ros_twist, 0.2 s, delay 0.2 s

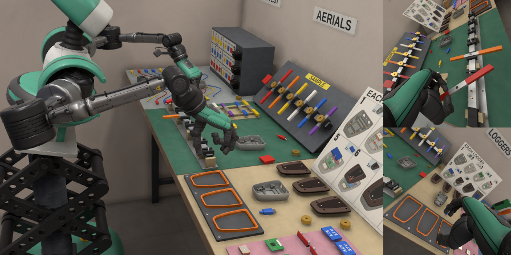R 397 -502 172, 0 0 -100, 100 2 0, 51, tips 16 14 124, 24 79 125, 6 80 125, -10 40 66, -21 39 60. L 514 116 80, 0 4 -100, -56 83 3, 2, tips 18 -34 106, 19 -57 108, 6 -45 62, -10 -43 56, -22 -42 51. Base. Camera 64 -1384 670, 27 86 -42, 96 -28 4

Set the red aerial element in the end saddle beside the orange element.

right_twist: {linear: {x: 0.000, y: 0.000, z: 0.000}, angular: {x: 0.00, y: 0.00, z: 0.00}}
right_gripper: {position: 0.051}
right_thumb: {thumb_x: 0.000, thumb_y: 0.000, thumb_z: 0.000}
right_index: {index_x: 0.000, index_y: 0.000, index_z: 0.000}
right_middle: {middle_x: 0.000, middle_y: 0.000, middle_z: 0.000}
right_ring: {ring_x: 0.000, ring_y: 0.000, ring_z: 0.000}
right_little: {little_x: 0.000, little_y: 0.000, little_z: 0.000}
left_twist: {linear: {x: -0.027, y: -0.095, z: -0.002}, angular: {x: 0.01, y: 0.00, z: -1.01}}
left_gripper: {position: 0.000}
left_thumb: {thumb_x: 0.000, thumb_y: 0.000, thumb_z: 0.000}
left_index: {index_x: 0.000, index_y: 0.000, index_z: 0.000}
left_middle: {middle_x: 0.000, middle_y: 0.000, middle_z: 0.000}
left_ring: {ring_x: 0.000, ring_y: 0.000, ring_z: 0.000}
left_little: {little_x: 0.000, little_y: 0.000, little_z: 0.000}
cmd_vel: {linear: {x: 0.000, y: 0.000}, angular: {z: 0.00}}
